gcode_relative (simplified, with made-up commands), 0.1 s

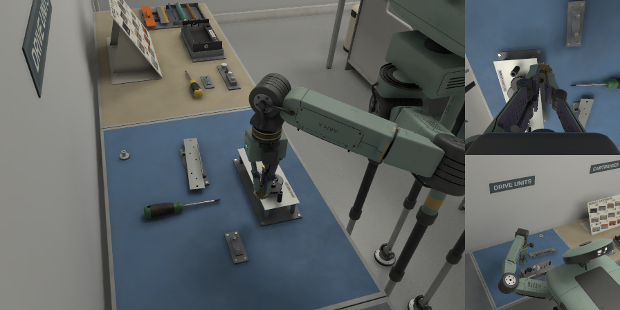R 636 105 135, 0 1 -100, 100 -8 0, 9. Base. Camera 908 737 814, -22 -72 -66, -96 28 2

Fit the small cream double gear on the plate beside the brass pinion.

G91 G1 X-9.6 Y-22.0 Z2.6 A0.1 B0.1 C0.6 S8.2
